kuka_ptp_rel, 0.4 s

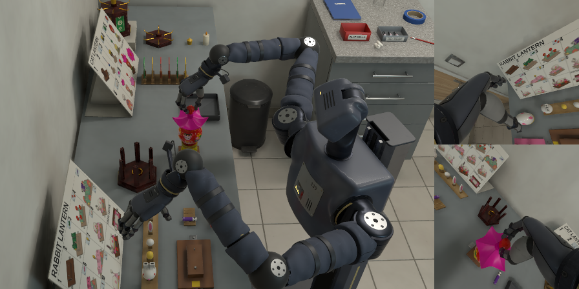R joints 67 130 -62 121 111 -53 -5, 304 -520 228, 0 0 -100, 100 -1 0, 20, tips 15 29 124, 23 63 125, 7 65 125, -10 42 56, -22 42 51. L joints 99 13 -65 79 59 -101 57, 610 20 342, 0 0 -100, -100 0 0, 96, tips 15 12 123, 21 -106 124, 4 -106 125, -13 -107 122, -28 -104 102. Torso joints 631. Base. Camera 804 872 1429, -30 -67 -68, -93 35 6

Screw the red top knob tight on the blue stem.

R: PTP_REL {A1 -13.75, A2 3.30, A3 9.97, A4 9.54, A5 -24.59, A6 -2.82, A7 57.00}
R: GRIP(5.4)
L: PTP_REL {A1 0.07, A2 -0.09, A3 0.00, A4 -0.06, A5 0.01, A6 -0.05, A7 0.02}
